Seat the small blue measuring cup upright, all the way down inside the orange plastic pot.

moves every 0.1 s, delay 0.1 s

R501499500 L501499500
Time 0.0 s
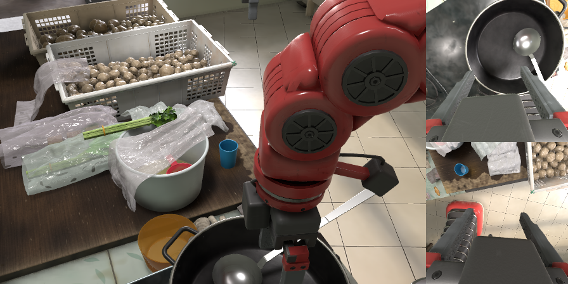C539 R519590473500600500491500600080e568528476 L517607320500600500491500600080e566538316

R500501499499499501500
R498505496497498502500
R494513492493496504500
R489521488489495506500
R485530483485493509500
R481537480482492512500
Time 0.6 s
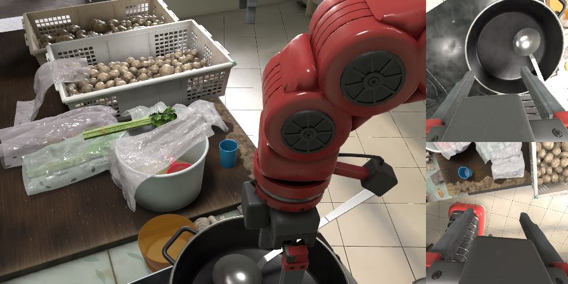C539 R517594472497600494487505599080e568532478 L517607320500600500491500600080e566538316

R480542477481492515500
R480544476481492518500
R483540476484493518500e516555505
R486531479488495516500e513554495
R488522483492496514500e507555482
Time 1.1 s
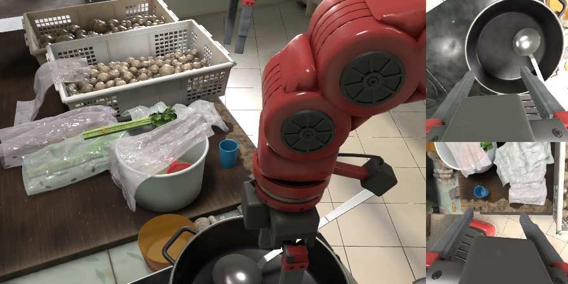C539 R510610463482594470474525593080e572551483 L517607320500600500491500600080e566538316

R492520486494498512500e503555474
R494521488494499510500e501552469
R495523487495499511500e500550461
R497525485496499511500e500547454
R498527482497499513500e500546448
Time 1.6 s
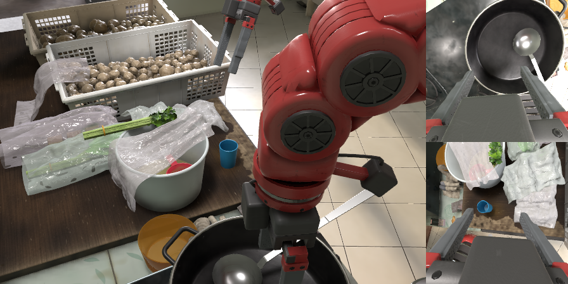C539 R506619458469586459466530589080e574571474 L516607320500600500491500600080e566538316

R500530480498499513483e503543447 L502499499
R504534475500499515500
R509540472502500518500
R516544470504502519500e527554427
R522545470507504520500e539561428
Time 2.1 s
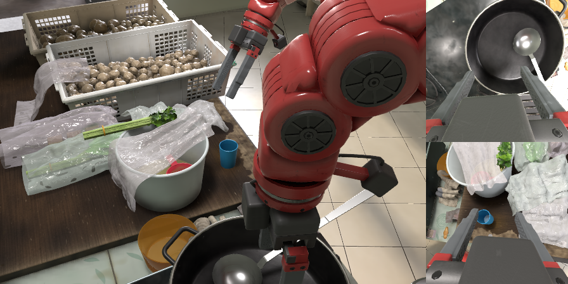C539 R505631450453577456459525588063e577588452 L517607320500600500491500600080e566538316

R524539474510505519500e545557435
R522530479511505518500
R518521484510505515500
R513515489507504511500
R508508494504503508500
